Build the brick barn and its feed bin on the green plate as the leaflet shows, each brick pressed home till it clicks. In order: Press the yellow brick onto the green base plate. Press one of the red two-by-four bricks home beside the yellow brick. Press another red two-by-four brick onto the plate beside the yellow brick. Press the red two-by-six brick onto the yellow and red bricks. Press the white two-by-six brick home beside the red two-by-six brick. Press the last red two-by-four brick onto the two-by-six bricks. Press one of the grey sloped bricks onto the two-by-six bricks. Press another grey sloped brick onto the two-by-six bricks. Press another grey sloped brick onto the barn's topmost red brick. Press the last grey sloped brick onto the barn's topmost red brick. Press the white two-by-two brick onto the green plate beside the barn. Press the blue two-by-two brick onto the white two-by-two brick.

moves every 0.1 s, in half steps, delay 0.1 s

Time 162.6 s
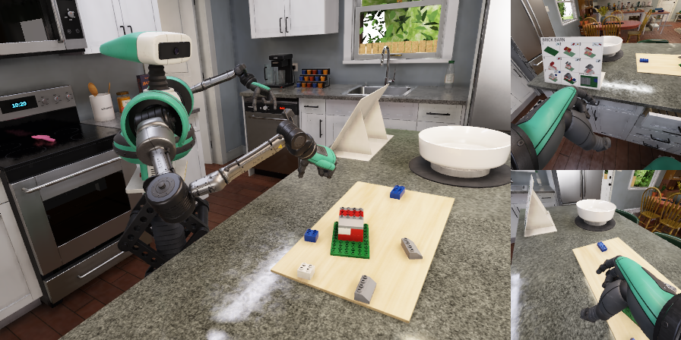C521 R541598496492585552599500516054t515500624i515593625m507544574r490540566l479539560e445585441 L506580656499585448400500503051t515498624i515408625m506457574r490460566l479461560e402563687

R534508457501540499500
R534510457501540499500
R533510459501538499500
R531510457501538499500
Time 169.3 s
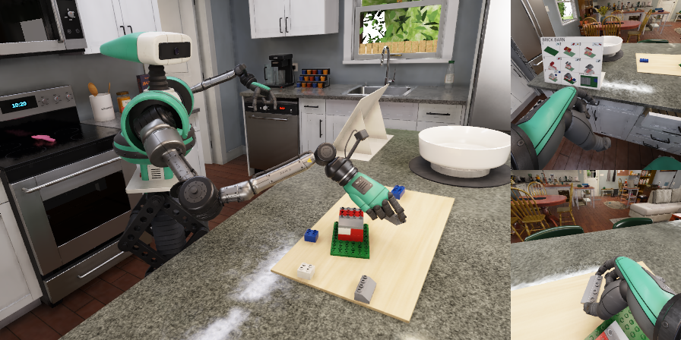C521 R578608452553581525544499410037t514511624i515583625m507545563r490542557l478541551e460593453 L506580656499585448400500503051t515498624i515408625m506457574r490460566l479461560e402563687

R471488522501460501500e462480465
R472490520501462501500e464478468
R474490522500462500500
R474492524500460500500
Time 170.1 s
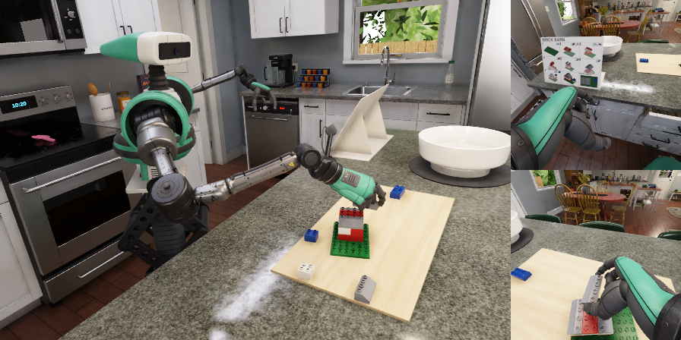C521 R566605462531581550586500448037t514511624i516583625m507545563r490542556l478542551e447586442 L506580656499585448400500503051t515498624i515408625m506457574r490460566l479461560e402563687

R477496522500466500500
R481500518501470501500
R484506515501476501500
R488514508500486500500t505543488r500501500
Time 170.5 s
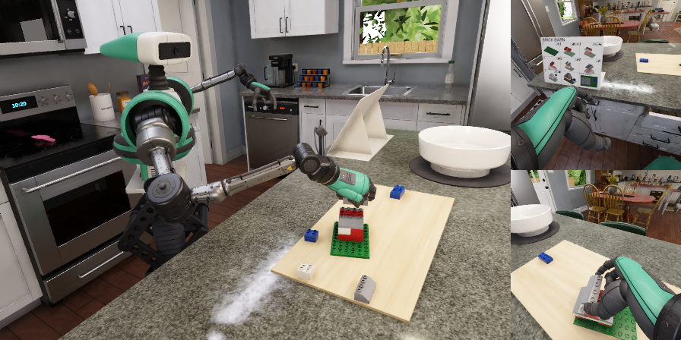C521 R561604466519581556595500468037t514511624i516583625m507545563r490542556l478542551e445586441 L506580656499585448400500503051t515498624i515408625m506457574r490460566l479461560e402563687

R494520503500494500500
R499514501
hold
hold
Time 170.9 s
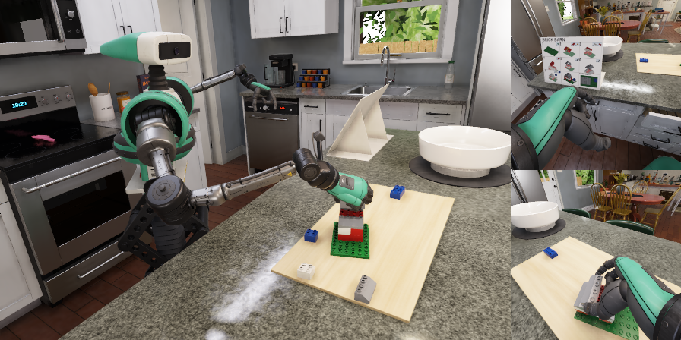C521 R559608467515581557597500474037t514511624i516583625m507545563r490543556l478542551e445587442 L506580656499585448400500503051t515498624i515408625m506457574r490460566l479461560e402563687

hold
hold
Rt506543487
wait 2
R500506503500500503500
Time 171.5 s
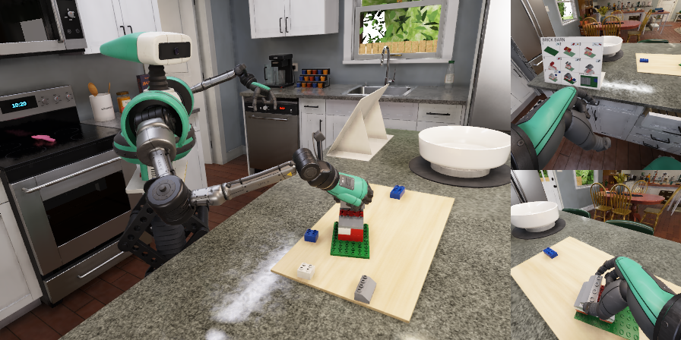C521 R559608468515581557597500474038t516511624i516583625m507545563r490543556l478542551e445587442 L506580656499585448400500503051t515498624i515408625m506457574r490460566l479461560e402563687

R501512507501502504500
R501514507
R498512504
R499510501
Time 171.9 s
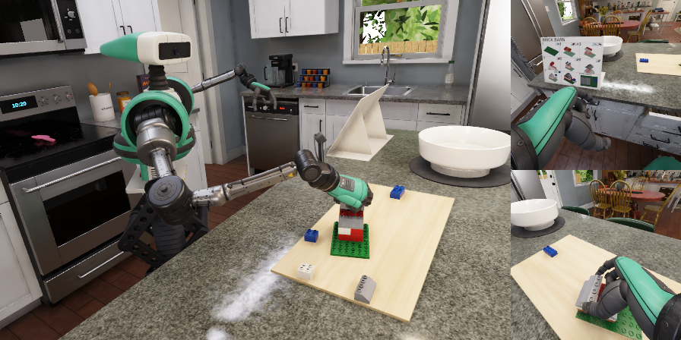C521 R559610469514581557596502474037t516511624i516583625m507545563r490543556l478542551e445588442 L506580656499585448400500503051t515498624i515408625m506457574r490460566l479461560e402563687

R500508500
R500506500
R500504500
hold
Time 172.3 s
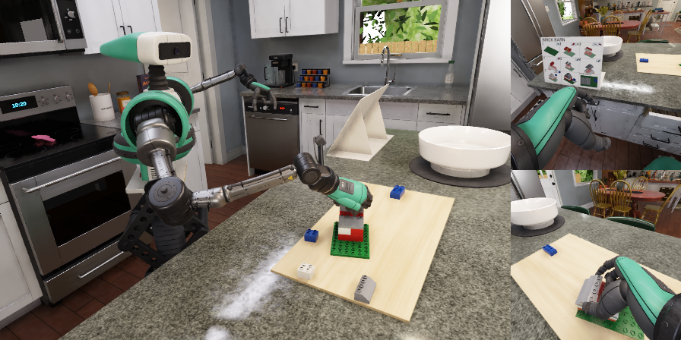C521 R559611469514581557596502474037t517511624i516583625m507545563r490543556l478542551e445588442 L506580656499585448400500503051t515498624i515408625m506457574r490460566l479461560e402563687

hold
hold
R500502500499500501500t502543487
R500500500497498500500
R500500500496496498500
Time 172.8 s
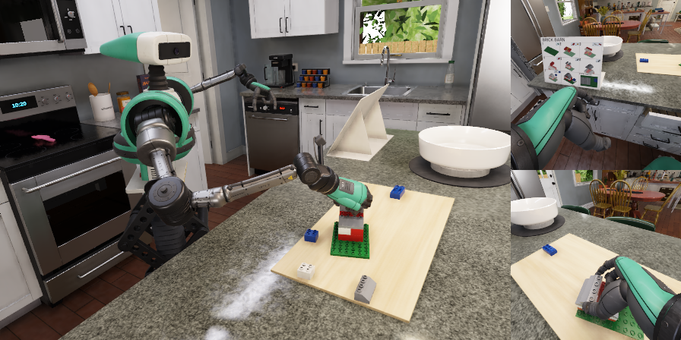C521 R559611469514581557596502474037t517511624i516583625m507545563r490543556l478542551e445588442 L506580656499585448400500503051t515498624i515408625m506457574r490460566l479461560e402563687

hold
R500502500
hold
R500504500
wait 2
R500510500499500501500
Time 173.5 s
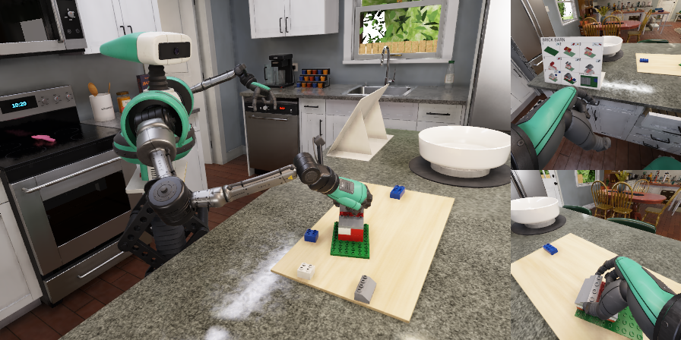C521 R559611469514582556597500475037t516511624i516583625m507545563r490543556l478542551e445588442 L506580656499585448400500503051t515498624i515408625m506457574r490460566l479461560e402563687

R500518500
R501526501500502503500
R501532501500502506500
R503536503500500508500
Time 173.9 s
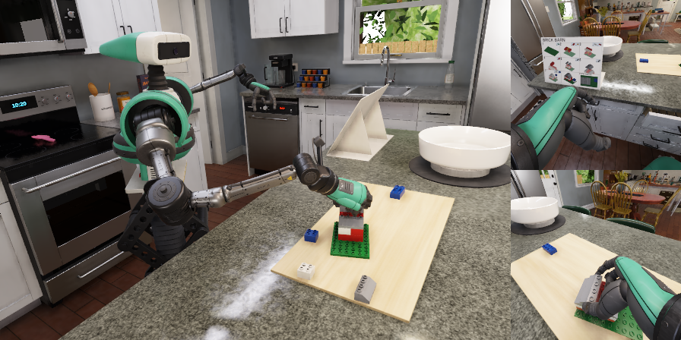C521 R559612469515582555597500474037t517511624i517583625m507545563r490543556l478542551e445588442 L506580656499585448400501503051t515498624i515408625m506457574r490460566l479461560e402563687

R504538507501500510500t502544487i504453484
R503534509500500506500
R500534506499500501500
R499534501496500496500
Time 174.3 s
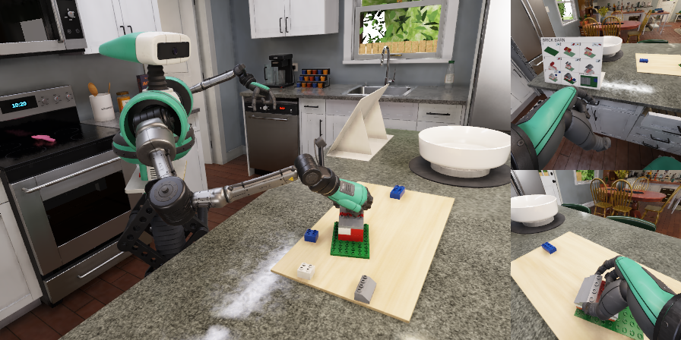C521 R559613469514582556597501475038t517511624i517582624m507545563r490543556l478542551e446589443 L506580656499585448400501503051t515498624i515408625m506457574r490460566l479461560e402563687

R497532500496500493500e477506496
R499532499496500496500e483504497
R501532501499500501500
R503532503501502507500
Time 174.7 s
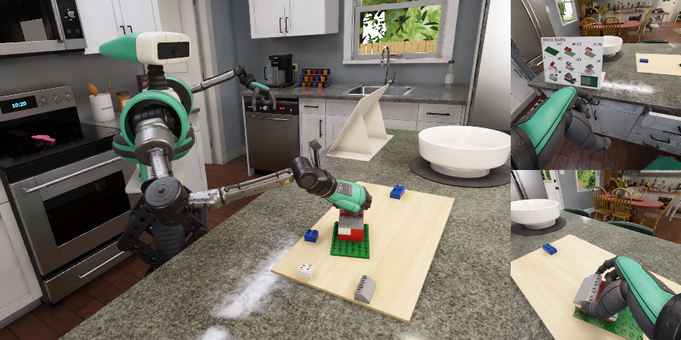C521 R559613468517582554597496476037t520512624i517583624m507545563r490543556l478542551e443588442 L506580657499585448400501503051t515498624i515408625m506457574r490460566l479461560e402563687

R504530504501502513500
R504522504
R503512503498502504500
R501506501499502501500
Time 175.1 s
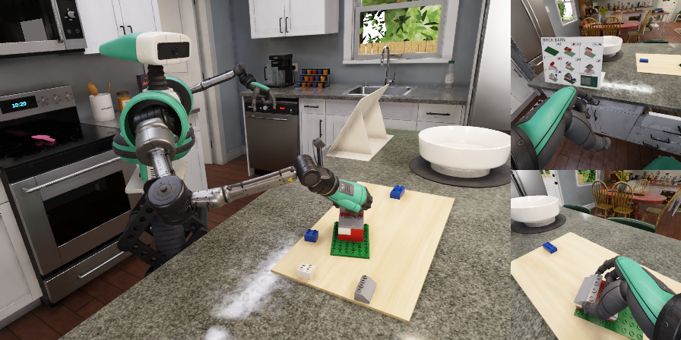C521 R559613469514582555597500476037t518512624i517583624m507545563r490543556l478542551e445588442 L506580657499585448400501503051t515498624i515408625m506457574r490460566l479461560e402563687

R500500500
R501500499
hold
hold
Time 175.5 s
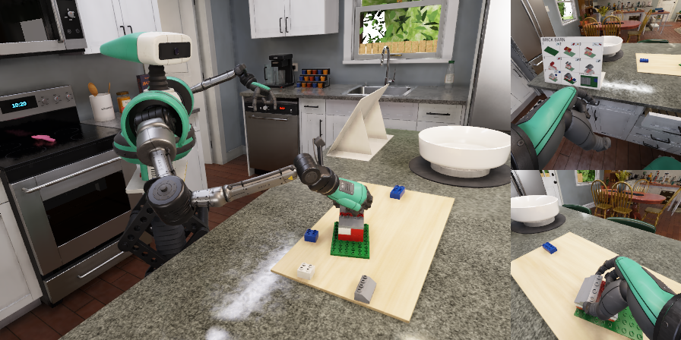C521 R559612469514582555597500475037t516512624i516583624m507545563r490543556l478542551e445587442 L506580656499585448400500503051t515498624i515408625m506457574r490460566l479461560e402563687

hold
Rt501523496i502474496
R500500500t501500500i500499500
Rt500499500i500501500
Rt500499500i500502500
Rt500499500i500502500
Rt500498500i500502500
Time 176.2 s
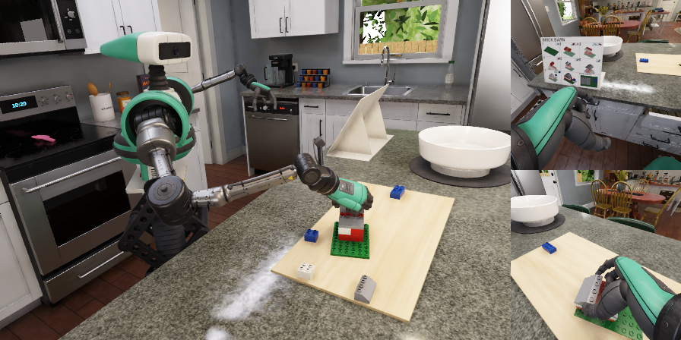C521 R559612469514583555597500475041t516509624i516585624m507545563r490543556l478542551e445587442 L506580656499585448400500503051t515498624i515408625m506457574r490460566l479461560e402563687

Rt500492500i500508501m500499504r500498503l500500502
Rt499492500i500509501m500499506r500497504l500499503
Rt499494500i500505500m500500506r500498506l501498506
Rt499499500i500499500m500500506
Ri499497500m500500505r500500503l500500503
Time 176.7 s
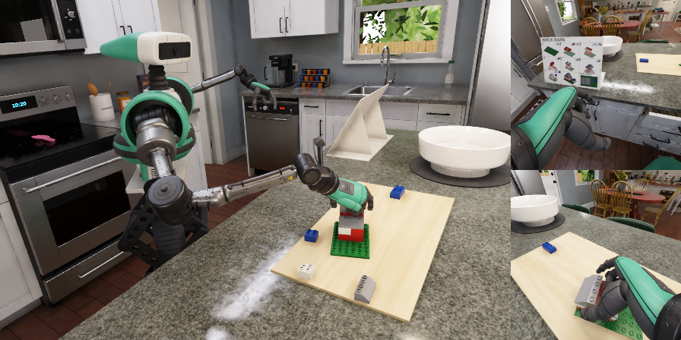C521 R559613469514583555597501475053t516501624i516594625m507544569r490540561l479540555e445587442 L506580656499585448400500503051t515498624i515408625m506457574r490460566l479461560e402563687

Rm500499504r500500502l500500502
Rr500500502l500500502
Rr500500502
Rm500500501r500500502
Rl500499501
hold
R500488500t500498500i501502500 L492502497500502500500
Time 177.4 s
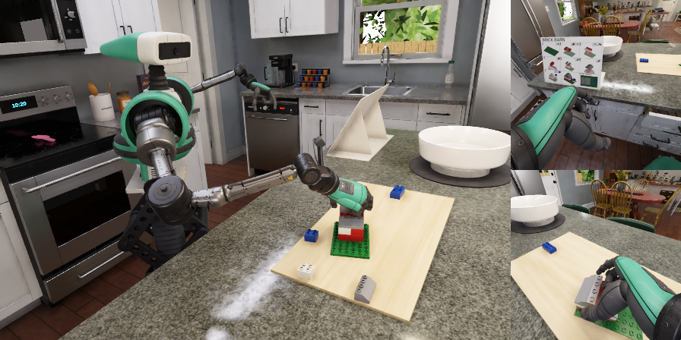C521 R559612469514583555597500475051t515501624i515592625m507543574r490540566l478539559e445587442 L506580656499585448400500503051t515498624i515408625m506457574r490460566l479461560e402563687

R499466499 L476508492500506500500
R498454489494494500500i500502500 L455516487503512500500
R497456473484484501500 L436526481503518500500
R496468460479476503500 L430534478503522500500
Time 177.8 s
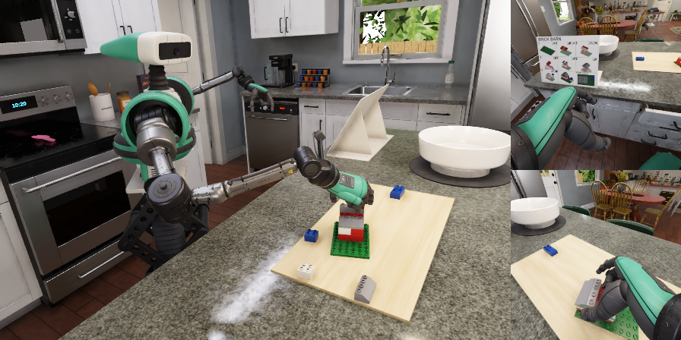C521 R559607468513583554597500476054t515500624i515594625m507543574r490540566l478539560e446585441 L501582655497586449400500507051t515498624i515408625m506457574r490460566l479461560e399567686

R496484455476472503500 L433540478501522501500
R495494453474470502500 L443540479501518501500e464538479
R495498453476470501500 L454536486501514501500
R493500452475470499500 L465528489501510501500
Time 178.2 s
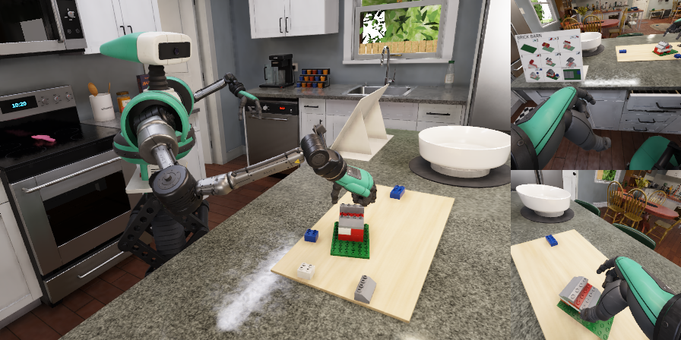C521 R558603458502592540600499496054t515500624i515594625m507543574r490540566l478539560e451580441 L487590650490586451402500522051t515498624i515408625m506457574r490460566l479461560e391579681

R493504452473470498500 L476520492500508500500
R493504454473470498500 L487512495
R493506454475472496500
R493508454475472493500
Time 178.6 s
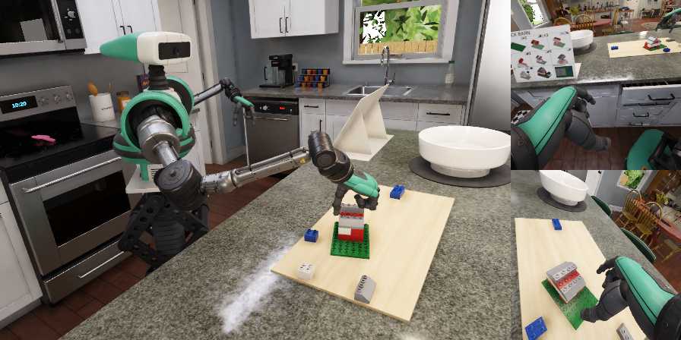C521 R556604448497598522598499519054t515500624i515594625m507543574r490540566l478539560e454578442 L481594648487587452404500527051t515498624i515408625m506457574r490460566l479461560e387583678

R492510453473470492500
R492510453475470491500
R490512454476470489500
R489514453476470489500
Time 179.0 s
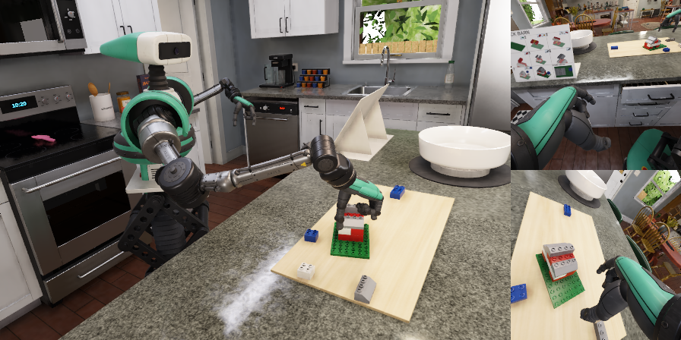C521 R555606438499600505593499537054t515500624i515594625m507543574r490540566l478539560e455576441 L481594648487587452404500527051t515498624i515408625m506457574r490460566l479461560e387583678

R491516452478470488500
R491516452478470485500
R491518452478470485500
R489520453479470484500
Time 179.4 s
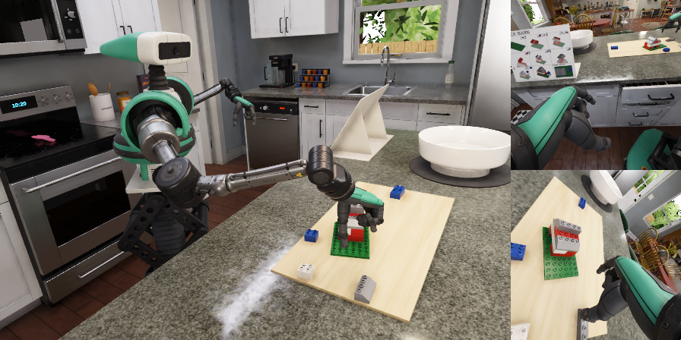C521 R554610426511599487581499559054t515500624i515594625m507543574r490540566l478539560e453576440 L481594648487587452404500527051t515498624i515408625m506457574r490460566l479461560e387583678

R489522453481472482500 L499500501
R489524453481472482500
R490524454482472481500
R492522459485474484500
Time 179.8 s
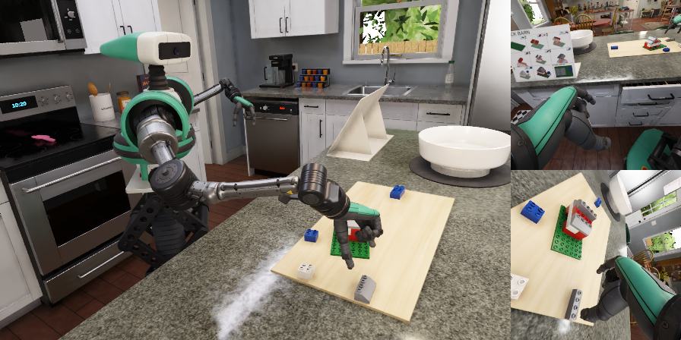C521 R552614415527594478566499575054t515500624i515594625m507543574r490540566l478539560e450577439 L481595648487587452404500527051t515498624i515408625m506457574r490460566l479461560e387583678

R493518466488478487500
R495512474490484490500
R496510481493490493500
R496506490496494496500
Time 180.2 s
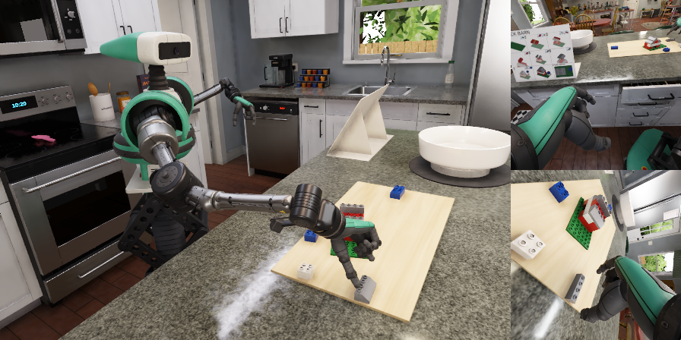C521 R551618408541588475553500585054t515500624i515594625m507543574r490540566l478539560e451578440 L481595648487587452404500527051t515498624i515408625m506457574r490460566l479461560e387583678

hold
R500500500
hold
hold
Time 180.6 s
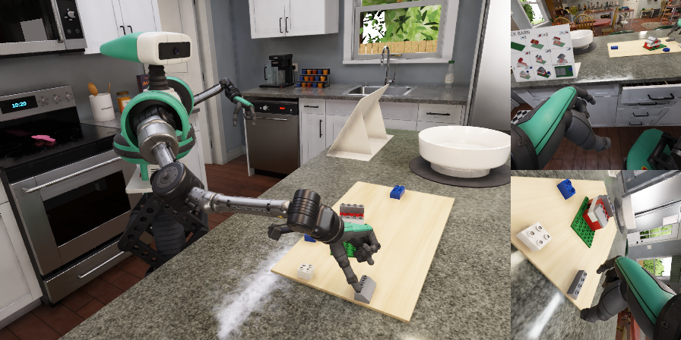C521 R551619406543586475551500586054t515500624i515594625m507543574r490540566l478539560e451579440 L481595648487587452404500527051t515498624i515408625m506457574r490460566l479461560e387583678

hold
R504512507500498500500
R508526512500496500500
R507536510
